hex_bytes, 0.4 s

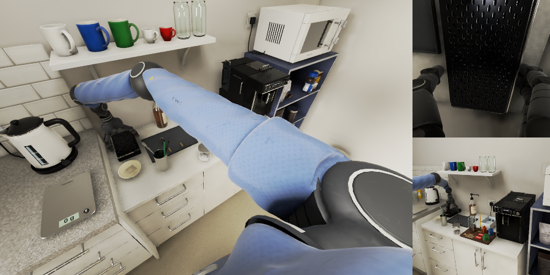R -510 711 708, 10 99 7, -83 12 -54, 144, tips 0 -85 177, 15 82 178, -15 82 178. Base. Head -34 44. Camera 743, 0 69 72, 100 0 0

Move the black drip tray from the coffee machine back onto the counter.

8077E877880368582E0D2800800800800800800800800800800800800800800
